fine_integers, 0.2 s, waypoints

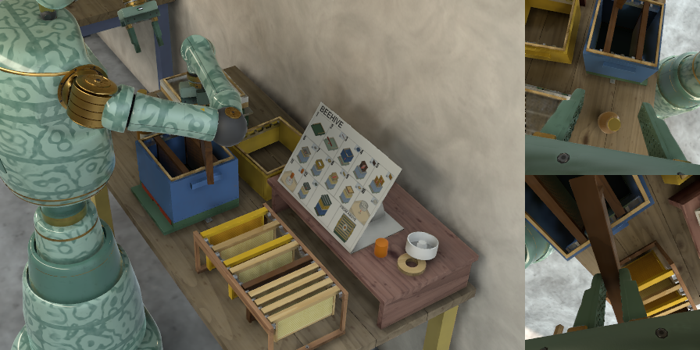R 384 -123 337, -6 -17 -98, 94 -35 1, 17. L 400 250 385, 0 -57 -82, -100 0 0, 62. Base. Camera -416 -1767 1664, 40 66 -64, 86 -51 0
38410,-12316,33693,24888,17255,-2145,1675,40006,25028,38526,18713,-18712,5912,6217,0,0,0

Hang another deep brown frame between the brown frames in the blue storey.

38689,-6977,33650,23206,19291,-1997,0,39994,25025,38523,18707,-18703,5925,6217,-10,2,0
